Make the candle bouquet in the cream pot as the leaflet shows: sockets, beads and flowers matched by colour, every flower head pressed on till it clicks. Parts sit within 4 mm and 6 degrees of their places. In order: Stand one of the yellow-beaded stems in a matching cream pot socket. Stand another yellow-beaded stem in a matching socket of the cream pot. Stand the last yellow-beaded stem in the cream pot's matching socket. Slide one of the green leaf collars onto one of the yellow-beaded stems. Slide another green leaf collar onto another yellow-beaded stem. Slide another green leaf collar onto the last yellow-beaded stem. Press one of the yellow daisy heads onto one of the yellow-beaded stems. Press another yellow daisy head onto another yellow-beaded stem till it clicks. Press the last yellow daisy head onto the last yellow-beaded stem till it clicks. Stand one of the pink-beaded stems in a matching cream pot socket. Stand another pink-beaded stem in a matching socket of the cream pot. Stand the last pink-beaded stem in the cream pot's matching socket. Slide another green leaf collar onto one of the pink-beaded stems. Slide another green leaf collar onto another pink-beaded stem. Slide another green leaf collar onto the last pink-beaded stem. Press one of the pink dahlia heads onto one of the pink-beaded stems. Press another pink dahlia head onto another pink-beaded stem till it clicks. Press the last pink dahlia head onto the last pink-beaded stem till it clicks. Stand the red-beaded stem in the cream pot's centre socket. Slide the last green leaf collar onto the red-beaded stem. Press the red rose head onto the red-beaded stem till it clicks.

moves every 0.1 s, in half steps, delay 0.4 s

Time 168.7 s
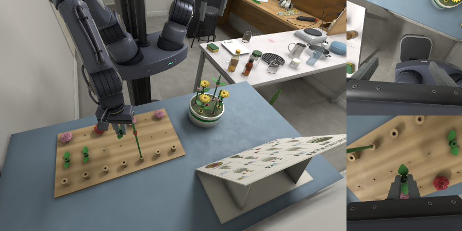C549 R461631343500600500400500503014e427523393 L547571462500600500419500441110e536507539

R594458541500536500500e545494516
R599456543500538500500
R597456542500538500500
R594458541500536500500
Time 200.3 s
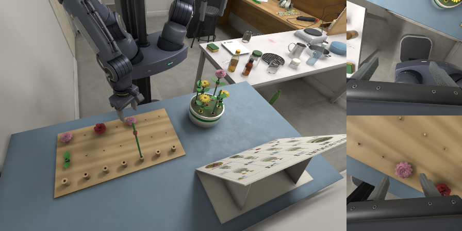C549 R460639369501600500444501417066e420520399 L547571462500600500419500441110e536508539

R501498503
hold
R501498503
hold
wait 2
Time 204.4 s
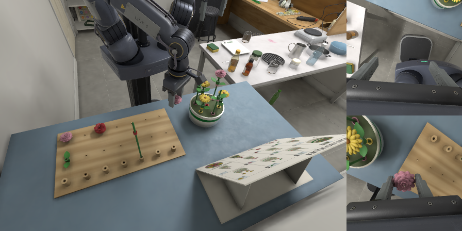C549 R511614368500600500444500417046e445522395 L547571462500600500419500441110e536507540

R592448500
R587452498
R565466500
R540478501
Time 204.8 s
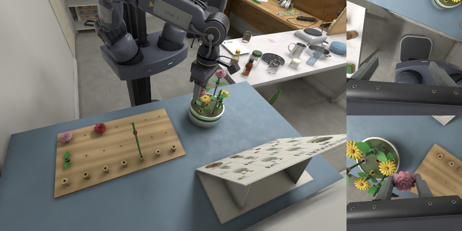C549 R533602368500600500444500417046e461528395 L547571462500600500419500441110e536507540

R515488500
hold
hold
hold
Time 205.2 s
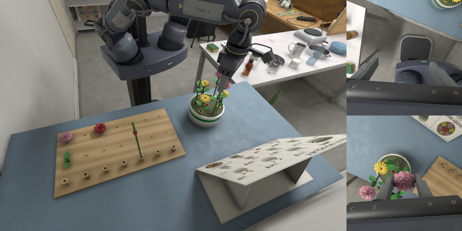C549 R551593368500600500445500417046e479536399 L547571462500600500419500441110e536507540

hold
hold
R498498499
R496498499
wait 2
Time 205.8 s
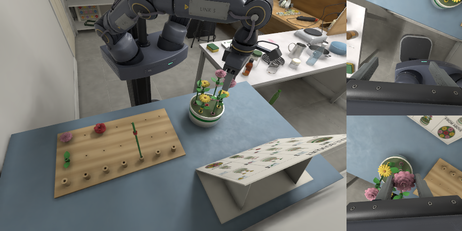C549 R553591368500600500444500417046e482538400 L547571462500600500419500441110e536507540

hold
R494506510
R492514520
R488522530
R488528530
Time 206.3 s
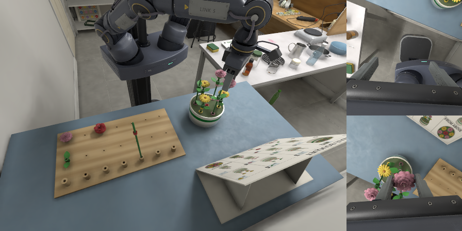C549 R553591367500600500444500417046e482538400 L547571462500600500419500441110e536507540

R490528520
R494524509
R497522503
R497522501
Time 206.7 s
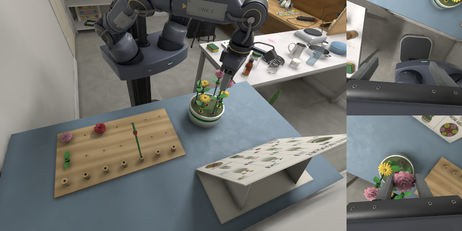C549 R552595371500600500444500417046e479535400 L547571462500600500419500441110e536507540

R497520501e502512490
R497522501
R497522501
R497526501
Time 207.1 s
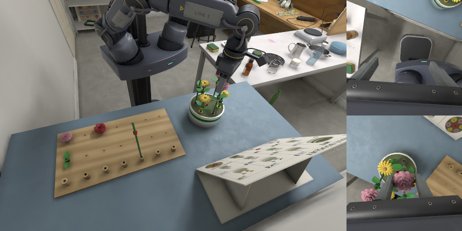C549 R551601374500600500444500417046e477535399 L547571462500600500419500441110e536507540

R497526501
hold
hold
R496514500
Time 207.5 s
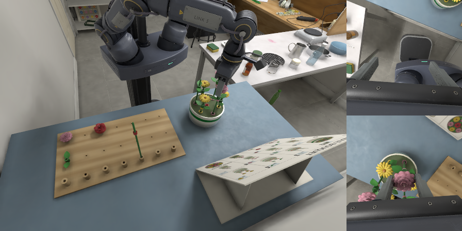C549 R551603374501600500444500417046e477536398 L547571462500600500419500441110e536508540

R496502500
R496492500
R497482501
R497482503
R497490503
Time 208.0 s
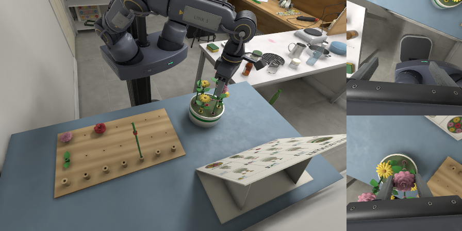C549 R551603374501600499444500417046e477536398 L547571462500600500419500441110e536508539

hold
hold
R497504501503500499500
R499508502503500497500
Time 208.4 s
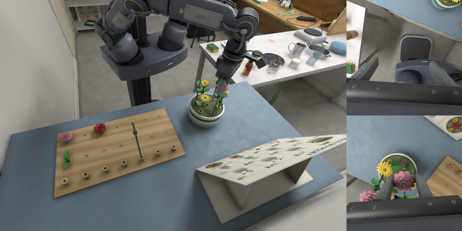C549 R551601374500600500444500417046e477535398 L547571462500600500419500441110e536508540

R499510502505500498500
R499508504506500496510
R500504504504500495506
hold
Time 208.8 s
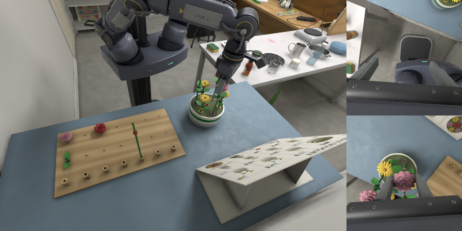C549 R551602373501600501444501417046e477535398 L547571462500600500419500441110e536508540

hold
R499500502
hold
hold
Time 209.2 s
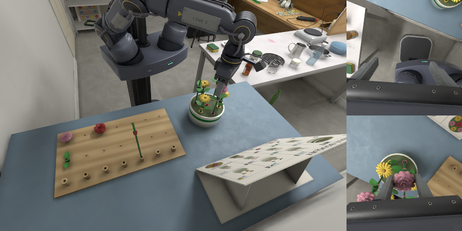C549 R551603373502600502444503417046e476536397 L547571462500600500419500441110e536508540

R499498504
hold
R500498504
R499498504500500500514
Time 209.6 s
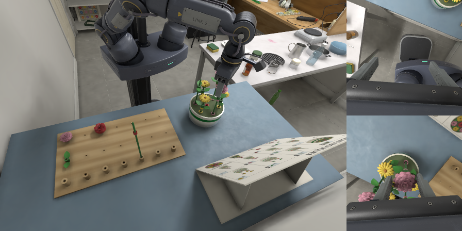C549 R551604374503600503444504417052e476536397 L547571462500600500419500441110e536508540

hold
hold
hold
hold
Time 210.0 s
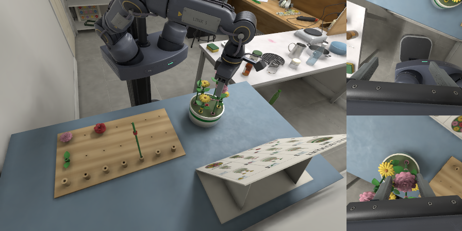C549 R552603374503600503444504417052e476536397 L547571462500600500419500441110e536508540

hold
R499496502
R499484502
R497468501
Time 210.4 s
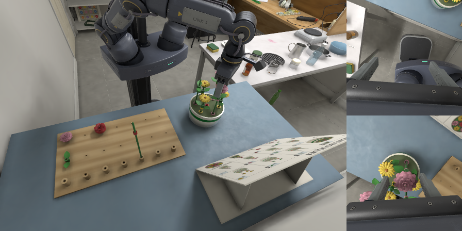C549 R552604374503600503444504417066e476536397 L547571462500600500419500441110e536508540

R496450500
R491438501
R475436497
R452446492
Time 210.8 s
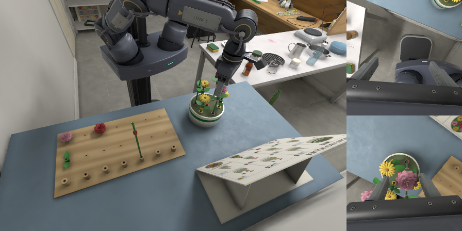C549 R552601374503600503444504417066e476536397 L547571462500600500419500441110e536508540

R422476486499500502500
R400506482
R391526481
R390532480e407472491
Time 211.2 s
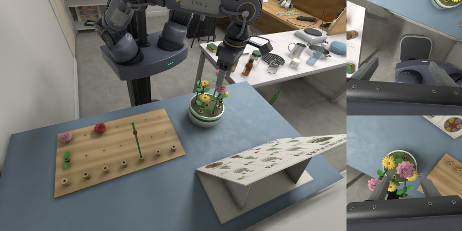C549 R549589374503600503444504417066e474532399 L547571462500600500419500441110e536508540

R393534482e413478496
R391534481e419478503
R393532482499500502500e425480509
R391532481
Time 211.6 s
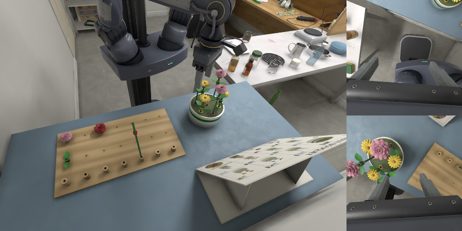C549 R528591370502600503444504417066e457523398 L547571462500600500419500441110e536508540

R393532482
R393532482
R391534481
R393532482
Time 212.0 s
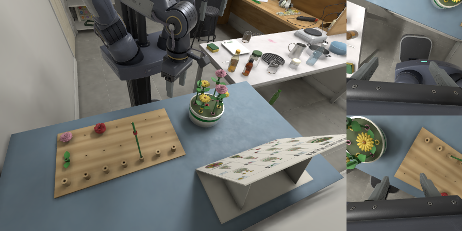C549 R505599365502600502445503417066e439519398 L547571462500600500419500441110e536507540

R393534482497500501500
R395532483
R393532482
R391534481
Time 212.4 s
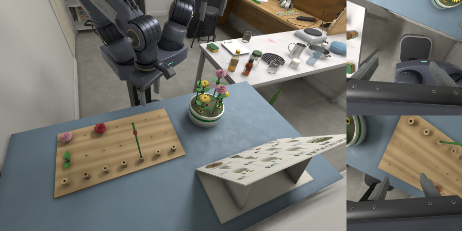C549 R482606361502600502445503417066e426516402 L547571462500600500419500441110e536508540

R391534481
R393532482499500502500
R391532483
R395532483
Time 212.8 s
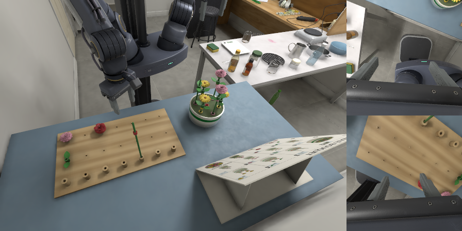C549 R459614356502600501445502417066e417514407 L547571462500600500419500441110e536508539

R393532482
R393532482
R391534483497502501500
R397534483e466524487
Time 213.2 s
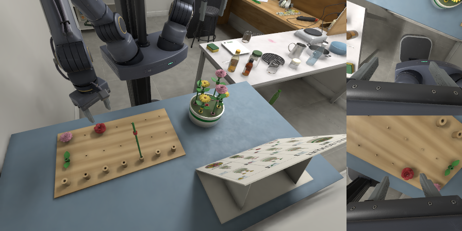C549 R436621352501600501445502417066e411515408 L547571462500600500419500441110e536507539

R403536484499500502500e465528484
R415538486
R449536493
R477532498
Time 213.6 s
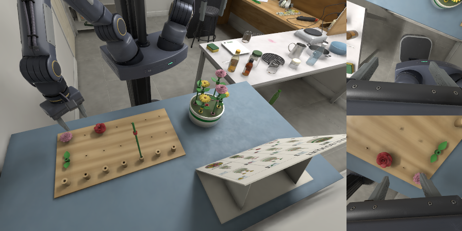C549 R413629347501600501444501417066e405518406 L547571462500600500419500441110e536507539

R496518500
hold
hold
hold
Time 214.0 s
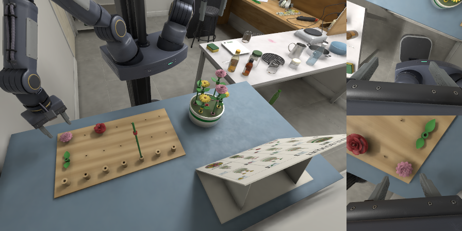C549 R399637345501600501444501417066e399524402 L547571462500600500419500441110e536508539

hold
hold
R501498503
R502498505
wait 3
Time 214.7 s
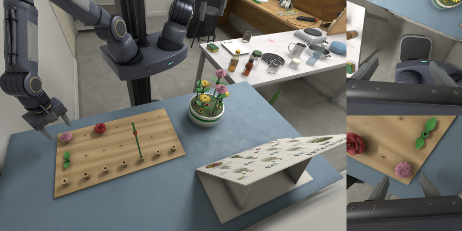C549 R398639344500600501444501417066e399526401 L547571462500600500419500441110e536508539

R502512501
R502528501
R502544501
R501550503
R501546503
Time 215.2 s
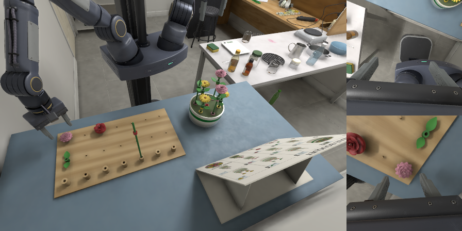C549 R399639345500600501444501417066e399525401 L547571462500600500419500441110e536508539

R501532503498500499460
R501518503498500499460
R499506502499500502460
hold
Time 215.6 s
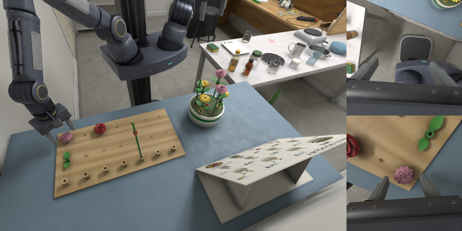C549 R399647345500600501444501417066e398530396 L547571462500600500419500441110e536508539

R501498503500500500460
R501498503500500500460
R499498502500500500490
R499498502500500500490
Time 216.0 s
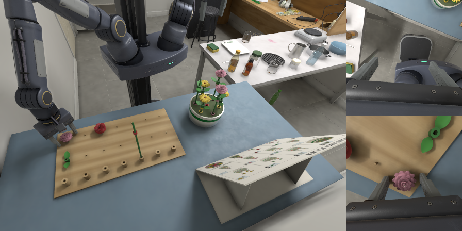C549 R399652345500600500444500417060e398533394 L547571462500600500419500441110e536508539

R499498502500500500490
R501498503
hold
hold
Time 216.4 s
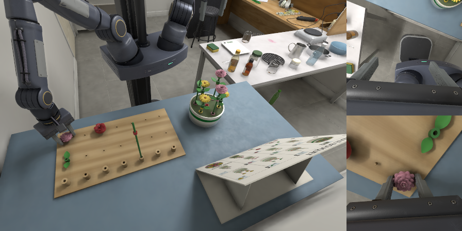C549 R399652345500600500444500417046e398533394 L547571462500600500419500441110e536508539

R499484502
R503466503
R515442506
R534430511
R563434520
R586448527
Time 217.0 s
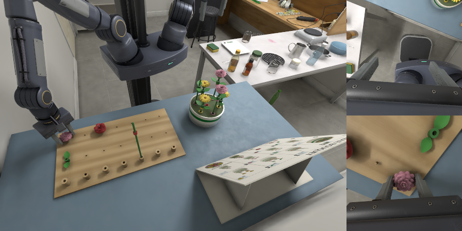C549 R399650345500600501444500417046e398532395 L547571462500600500419500441110e536508539

R599458528
R602460529
R600462529
R602462529
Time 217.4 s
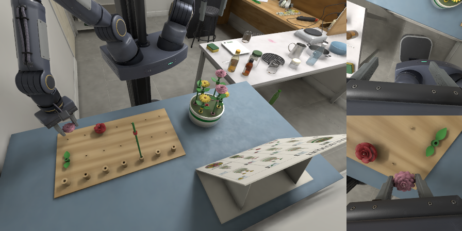C549 R409637347500600500444500417046e402524401 L547571462500600500419500441110e536508539

R598462530
R600462531
R600462529
R600464529e520494499
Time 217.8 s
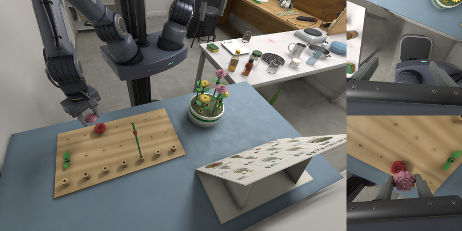C549 R430629353500600500444500417046e409517406 L547571462500600500419500441110e536508539

R599464528
R600462529
R600462529
R598464530
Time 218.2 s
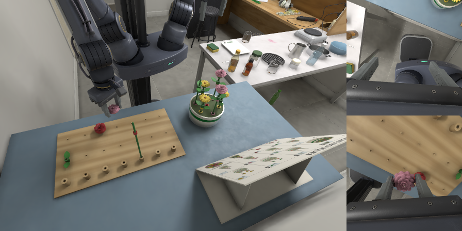C549 R452621359500600500444500417046e415514408 L547571462500600500419500441110e536508539

R600462531
R599462528
R600462529
R600464529
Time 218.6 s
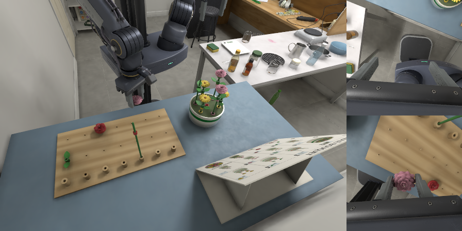C549 R474613365500600500444500417046e421513407 L547571462500600500419500441110e536507539

R599464528
R600462531
R600462531
R600462529e568520490
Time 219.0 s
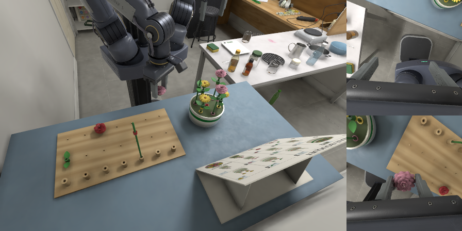C549 R495606371500600500444500417046e431514404 L547571462500600500419500441110e536508539

R595464526e568522492
R587468525e567522498
R562476518
R541484512
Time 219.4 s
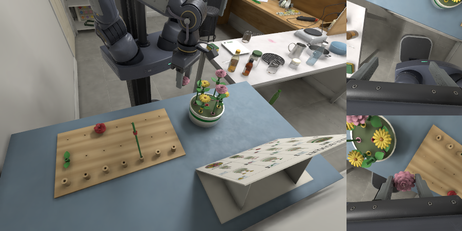C549 R517598377500600501444500417046e444517402 L547571462500600500419500441110e536508540

R517492507
hold
hold
hold
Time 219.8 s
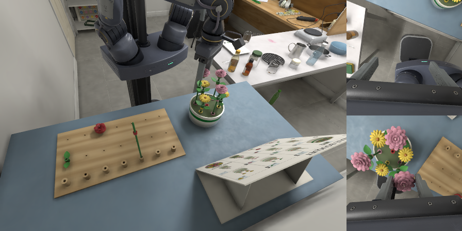C549 R534592382500600501444500417046e458521401 L547571462500600500419500441110e536508540

hold
hold
R496498499
hold
hold
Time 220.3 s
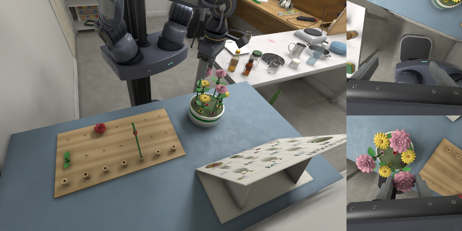C549 R535591382500600501444500417046e460522401 L547571462500600500419500441110e536508540

hold
R494506510
R492516520
R489524528
R488528530
R492528520
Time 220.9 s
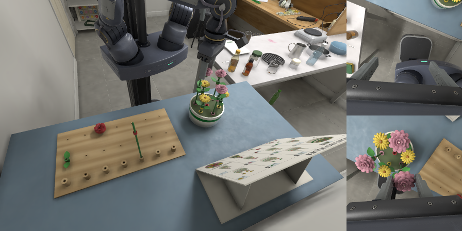C549 R535591382500600501444500417046e460522401 L547571462500600500419500441110e536508540

R496524509
R497522503
R497522501
R497522501
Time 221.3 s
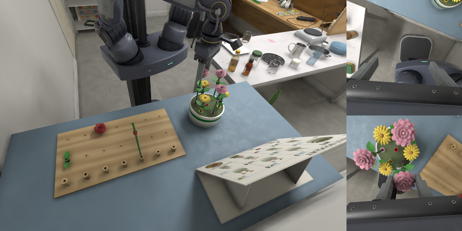C549 R533596387500600500444500417046e458520402 L547571462500600500419500441110e536508540

R499522502
R497520501
R497526501
R496528500
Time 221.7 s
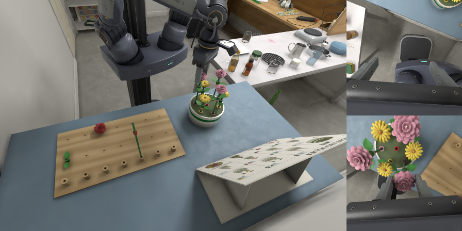C549 R533602388500600500444500417046e459521402 L547571462500600500419500441110e536508540

hold
hold
R494514500
R494504500
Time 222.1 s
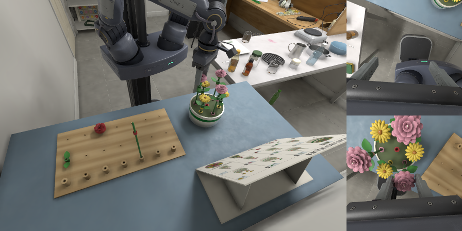C549 R533603388501600500444500417046e459522401 L547571462500600500419500441110e536507539

R496492500
R496482500
R497482501
hold
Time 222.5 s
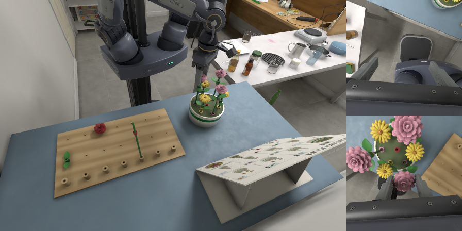C549 R533603388501600500444501417046e459522401 L547571462500600500419500441110e536508539

R497498501497500501500
hold
hold
R497502501500500500500
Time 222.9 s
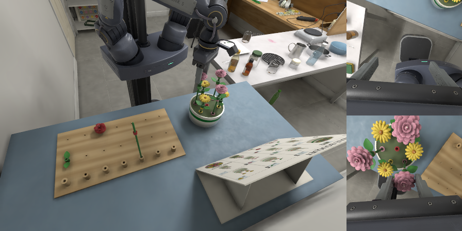C549 R533601388500600501444501417046e459521402 L547571462500600500419500441110e536508540

R497508501503500499500
R497510501503500497500
R499510502504500495510
R499506502504500495506
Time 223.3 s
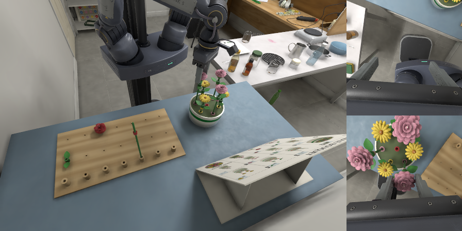C549 R533601388500600500444500417046e459521402 L547571462500600500419500441110e536508540

hold
R500500504
hold
hold
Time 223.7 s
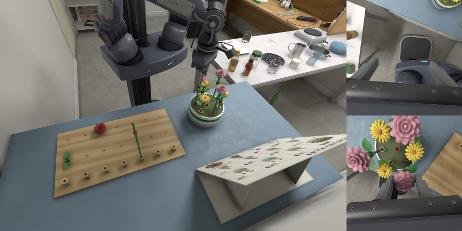C549 R533603388502600502444503417046e458521401 L547571462500600500419500441110e536508540

hold
R499498502
R500498504
hold
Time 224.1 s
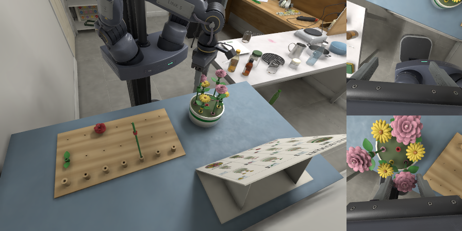C549 R533604388503600503444504417052e458522401 L547571462500600500419500441110e536508540

R500500504500500500514
hold
hold
R497498501
